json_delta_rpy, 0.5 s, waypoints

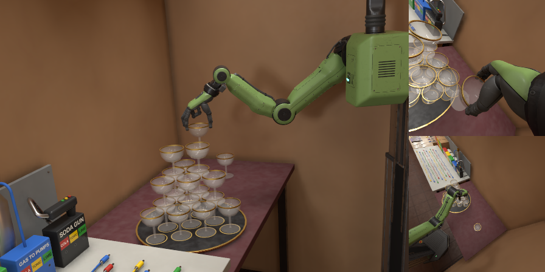R 672 -181 340, 0 -4 -100, 100 -1 0, 76, tips 16 2 125, 24 93 126, 6 93 125, -10 43 56. Base. Camera 657 1489 774, 0 -96 -28, -100 2 -8

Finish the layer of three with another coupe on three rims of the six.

{"arm": {"position": {"x": 55.9, "y": 114.6, "z": 48.5}, "rotation": {"roll": 0.1, "pitch": -0.4, "yaw": 16.0}, "grip": 0.63, "thumb": {"thumb_x": -0.2, "thumb_y": 16.7, "thumb_z": 0.1}, "index": {"index_x": -0.4, "index_y": -5.5, "index_z": 0.5}, "middle": {"middle_x": 0.0, "middle_y": -10.7, "middle_z": -0.8}, "ring": {"ring_x": 0.0, "ring_y": 0.0, "ring_z": -0.1}}}
